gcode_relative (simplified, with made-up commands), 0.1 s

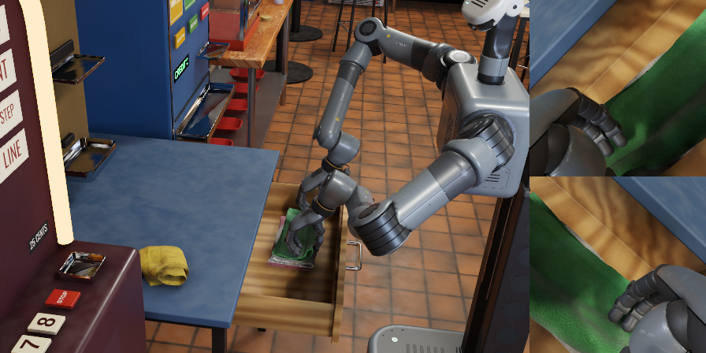R 436 -157 692, -18 -1 -98, 98 4 -18, 38, tips 17 19 123, 26 74 125, 6 74 124, -15 74 121. L 446 39 689, -18 5 -98, -97 12 19, 31, tips 17 -25 123, 26 -72 124, 6 -73 124, -15 -71 121. Base. Camera 403 1497 1705, 10 -87 -48, -99 -14 3

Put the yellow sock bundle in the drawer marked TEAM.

T1 G91 G1 X0.5 Y0.1 Z6.6 A0.0 B0.0 C0.0 S38.1
T2 G91 G1 X0.5 Y0.4 Z6.4 A0.0 B0.0 C0.0 S37.9
